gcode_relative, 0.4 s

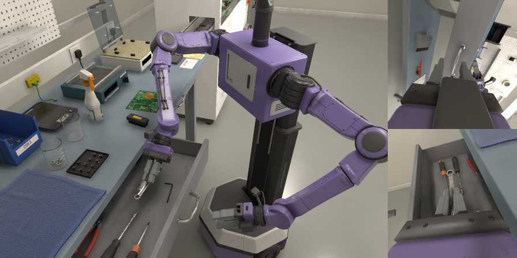R 587 148 139, 62 54 -57, 65 -76 0, 12. L 426 357 57, 78 -54 -31, 29 -13 95, 40. Camera 780 882 907, -36 -71 -60, -89 46 -1

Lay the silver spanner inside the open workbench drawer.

T1 G91 G1 X11.1 Y9.2 Z-75.3 A0.0 B0.0 C0.0 S0.0
